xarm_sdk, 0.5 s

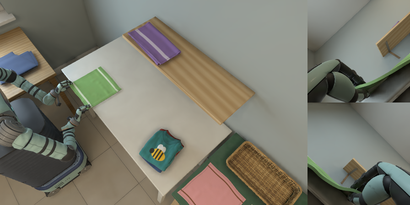R 447 -114 14, 97 9 -20, 21 0 98, 5, tips 13 27 105, 18 44 106, 4 44 106. L 445 133 13, 97 -8 -21, -21 0 -98, 4, tips 13 -29 105, 18 -45 106, 4 -46 106. Base. Camera 330 -950 1276, 33 40 -86, 77 -63 0
right.set_servo_cartesian([446.7, -113.8, 13.6, 101.8, -0.9, 95.1])
right.set_gripper_position(47)
right.move_thumb(12.5, 27.0, 104.5)
right.move_index(17.6, 44.0, 106.0)
right.move_middle(3.5, 44.1, 105.7)
left.set_servo_cartesian([444.9, 133.5, 13.3, -102.1, -1.0, -94.6])
left.set_gripper_position(44)
left.move_thumb(13.1, -28.9, 105.0)
left.move_index(17.8, -45.0, 106.2)
left.move_middle(3.6, -46.5, 105.7)
base.move(0.0, 0.0, 0.0)

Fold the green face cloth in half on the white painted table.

right.set_servo_cartesian([446.5, -114.1, 12.5, 101.8, -0.9, 95.1])
right.set_gripper_position(0)
right.move_thumb(13.2, 37.7, 103.1)
right.move_index(17.7, 38.0, 104.0)
right.move_middle(3.4, 35.8, 104.5)
left.set_servo_cartesian([444.0, 133.2, 11.5, -101.8, -1.3, -94.6])
left.set_gripper_position(1)
left.move_thumb(13.5, -44.5, 100.9)
left.move_index(17.0, -32.9, 101.8)
left.move_middle(3.5, -37.8, 103.6)
base.move(0.1, 0.0, 0.0)
